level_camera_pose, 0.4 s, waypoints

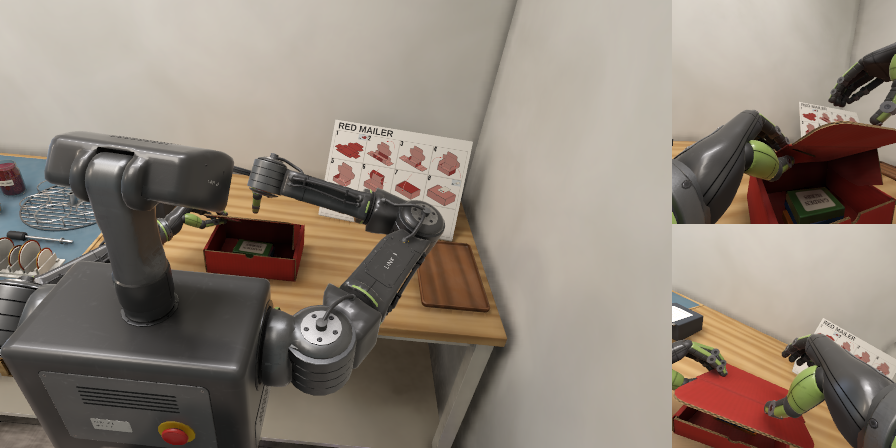R -142 537 878, -20 91 36, 11 -34 93, 74, tips 15 2 125, 21 92 125, 4 92 125, -13 92 121, -28 94 108. L -247 632 912, 88 37 30, 1 61 -79, 2, tips 14 -36 124, 21 -50 124, 5 -55 125, -12 -59 121, -27 -51 109. Base. Camera 1587, 4 57 82, 100 -7 0
R465634469480591536511466593074t500500500i500500500m500500500r500500500l500500500 L438658478588537530501561421002t500500500i500500500m500500500r500500500l500500500 B500500500

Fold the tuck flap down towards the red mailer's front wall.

R450637468502591541509459591074m500499500r500501500l499501500 L438659478588537529502560420000t514472488i499507497m500512493r501506498
